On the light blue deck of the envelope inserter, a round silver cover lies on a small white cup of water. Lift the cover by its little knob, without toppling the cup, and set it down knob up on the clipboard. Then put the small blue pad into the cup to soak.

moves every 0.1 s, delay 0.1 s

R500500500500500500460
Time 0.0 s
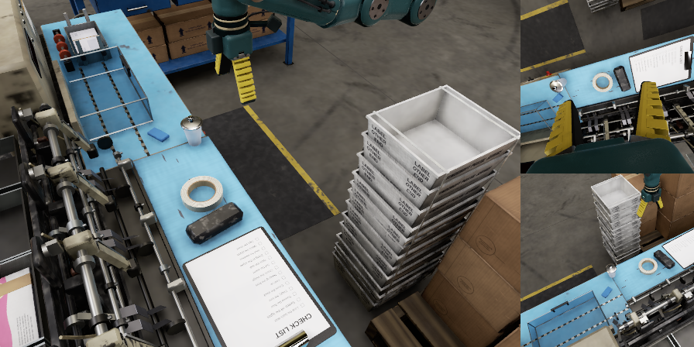C546 R485613427500600500547500412092e551579454

R497499504500501500460
R493498511500502500460
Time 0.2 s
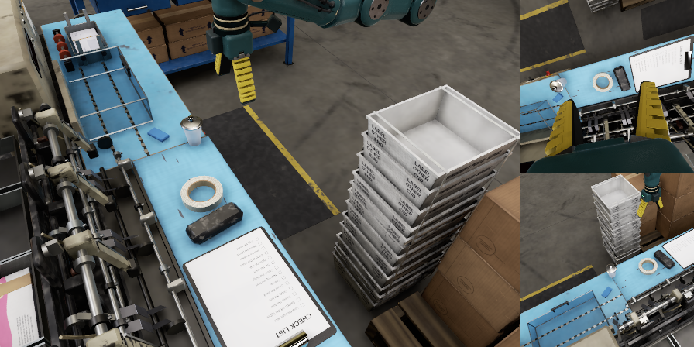C546 R484613428500600500546500411076e551578454

R486497521500503500461
R480495530500505500500
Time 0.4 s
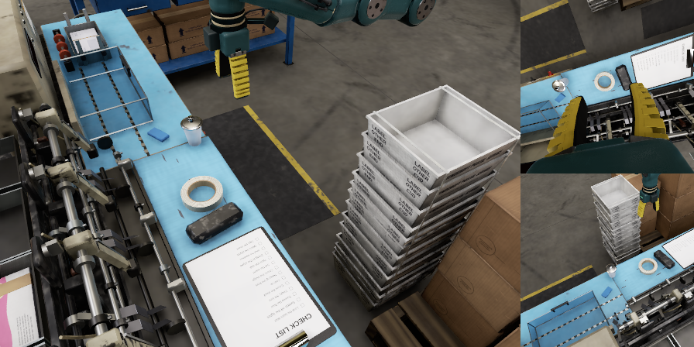C546 R482613432500600500545500411056e549578455

R475493536500507500500
R473493539500507500500
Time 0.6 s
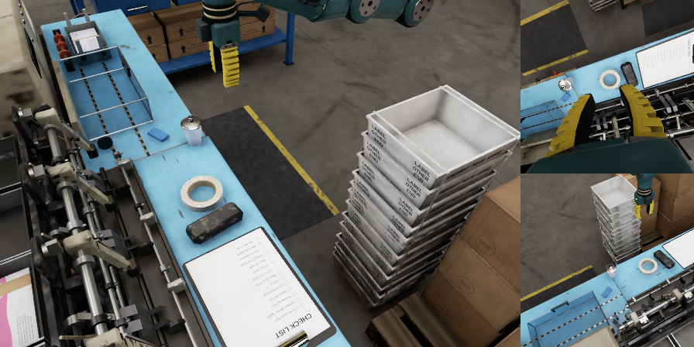C546 R475611442500600500539499408043e545577457

R472492541500507500500
R472492541501507501500
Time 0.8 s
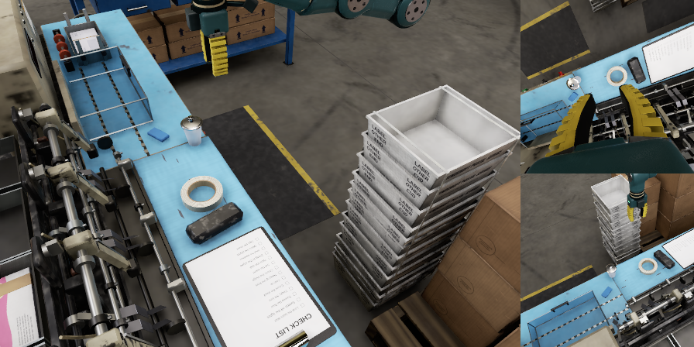C546 R470610448501600499535499406043e540575459

R472492541501507501500
R472493541500507500500
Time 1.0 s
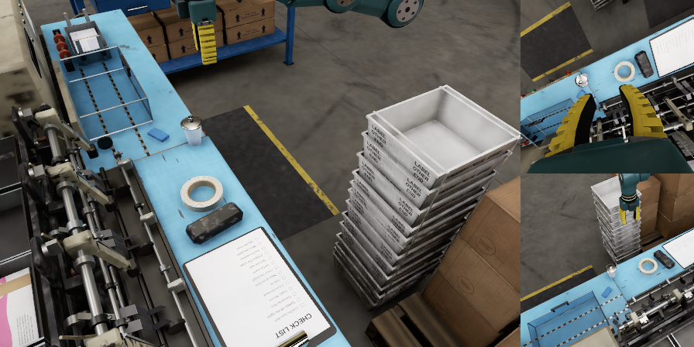C546 R463608459501600500529499404043e535573462

R472492541500507500500
R472492541501507501500
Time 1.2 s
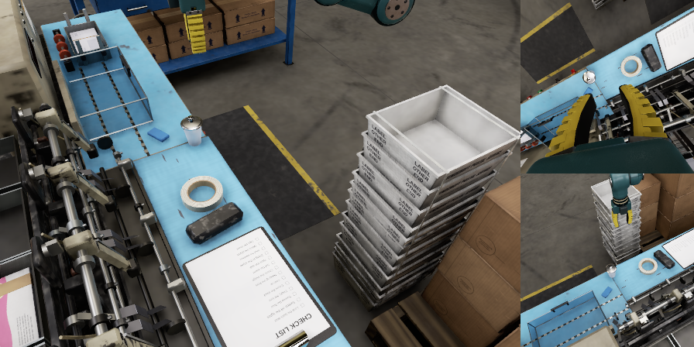C546 R457606468501600499524499403043e529570465

R473493539501507501500
R475494537501507501500
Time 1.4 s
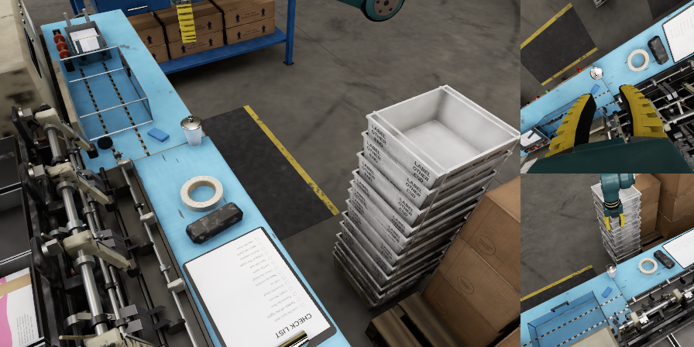C546 R451605477501600500519499402043e524566468

R480494529501505501500
R486496520500503501500
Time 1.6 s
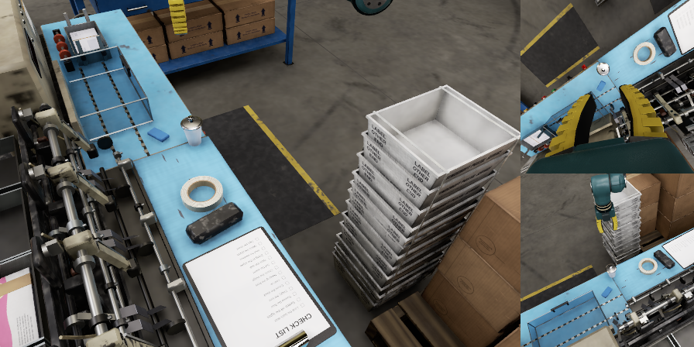C546 R447603483501600500515500401043e520563471

R492498510500502501500
R497500504
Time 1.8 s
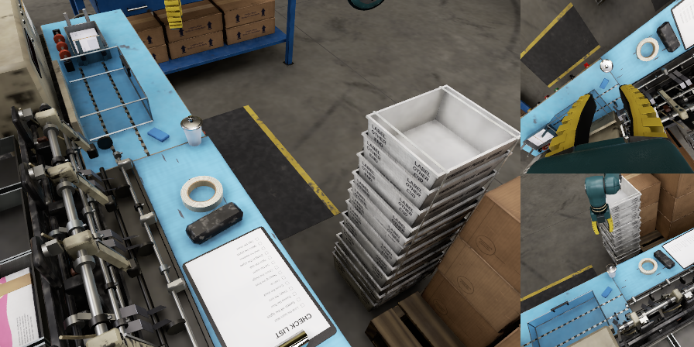C546 R446603484500600499514499401043e518561472

R499500500
hold
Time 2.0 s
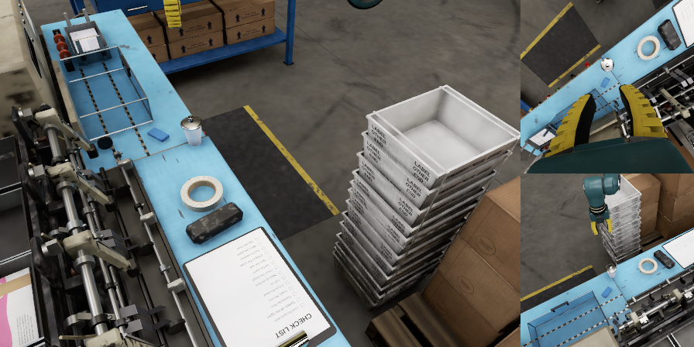C546 R446603485500600500514500401043e518561473

hold
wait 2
R500503500
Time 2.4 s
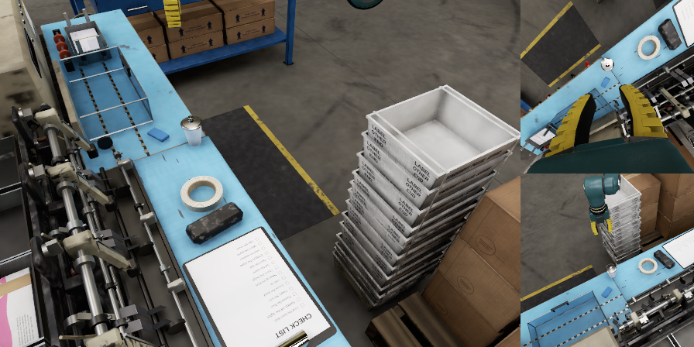C546 R446603484500600500514500401043e518561472

R500507500e497517500
R501512500e497523500
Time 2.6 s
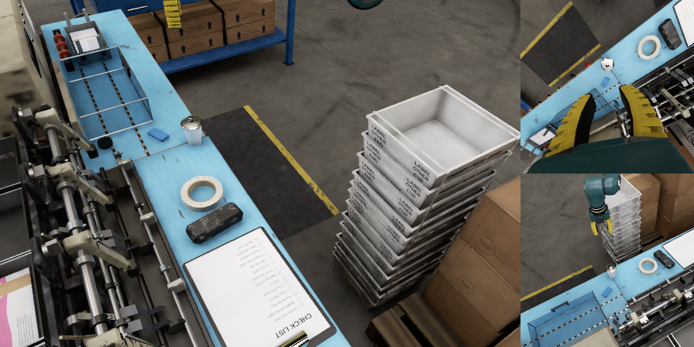C546 R446604484500600500514500401043e518564472

R501517500e498521500
R500519500e499519500
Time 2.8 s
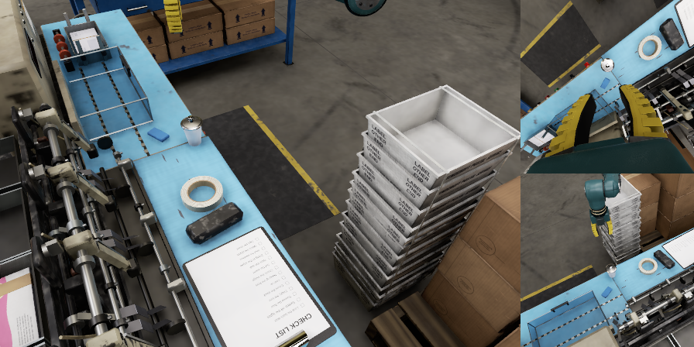C546 R446608484500600500514500401043e517569472

R500524500e499523500
R500528500e500526500
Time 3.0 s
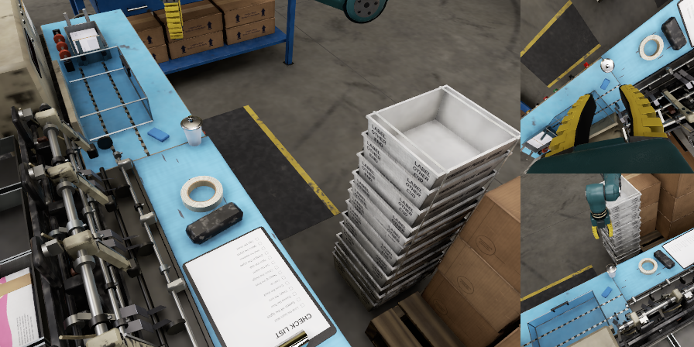C546 R446613484500600500514500401043e517574472

R500529500e500527500
R500527500e500525500
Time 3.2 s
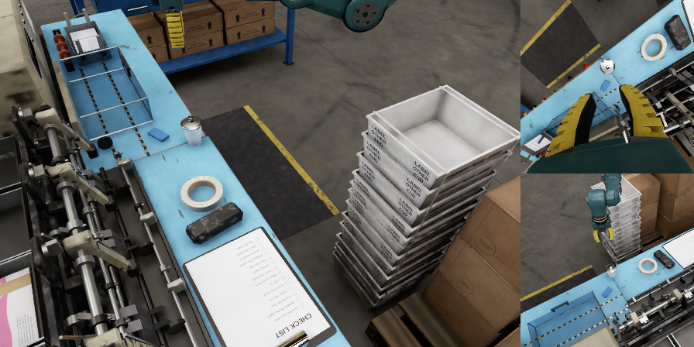C546 R446621484500600500514500401043e518580472

R500523500e500522500
R500520500e500520500
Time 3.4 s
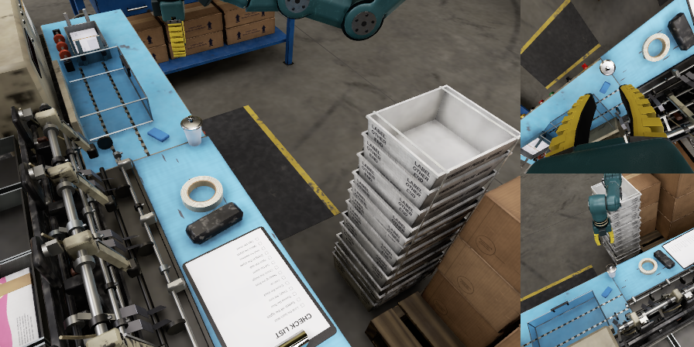C546 R446625484500600500514500401043e518585472

R500518500e499519500
R500520500e499520500
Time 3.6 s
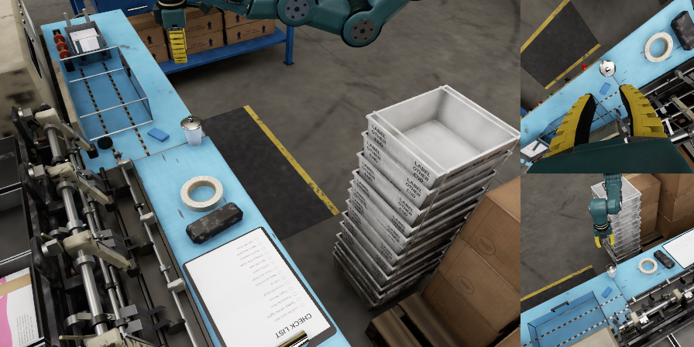C546 R446629484500600500514500401043e518589472

R500520500e500520500
R500520500e500519500
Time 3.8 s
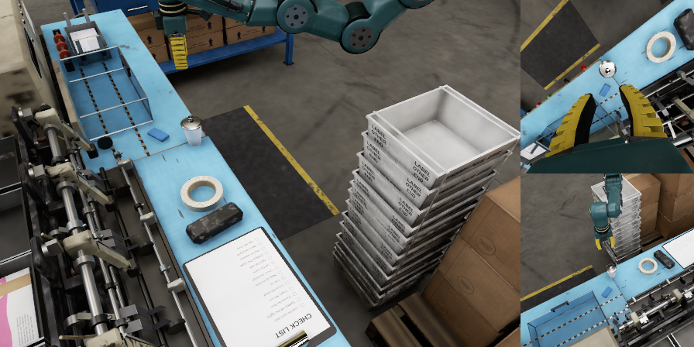C546 R446634484500600500514500401043e518593472

R500517500e499517500
R500517500e500517500
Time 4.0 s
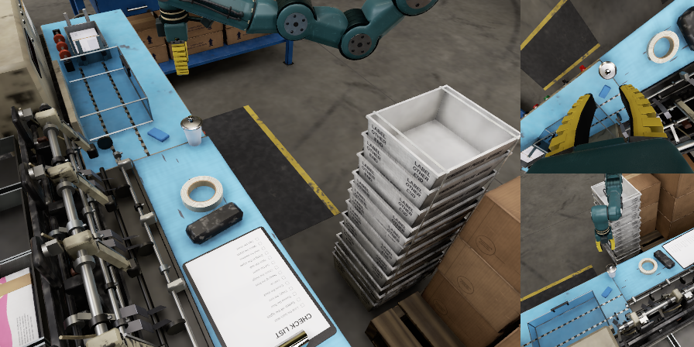C546 R446638484500600500514500401043e518597472

R500516500e500517500
R500517500e500517500
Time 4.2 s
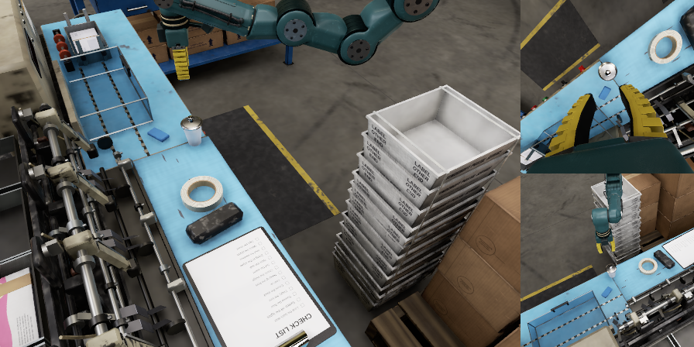C546 R446641484500600500514500401043e518601472

R500516500e500516500
R500515500e499515500
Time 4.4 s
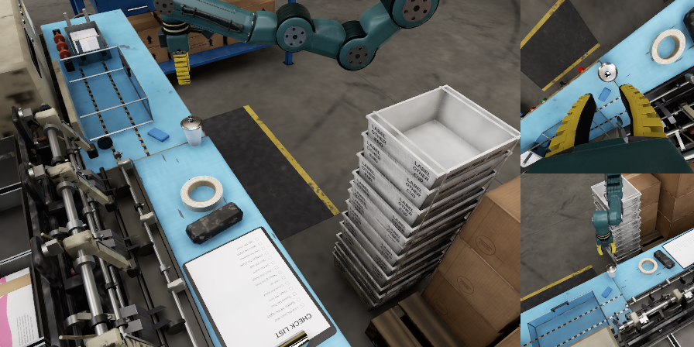C546 R446645484500600500514500401043e518605472

R500514500e499515500
R500515500e500516500
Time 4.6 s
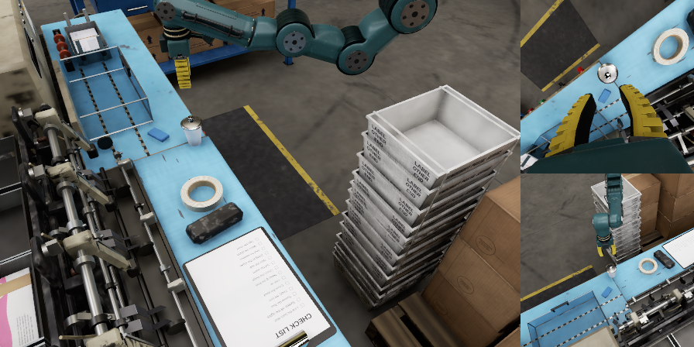C546 R446648484500600500514500401043e517608472

R500517500e499517499
R500517500e500517500
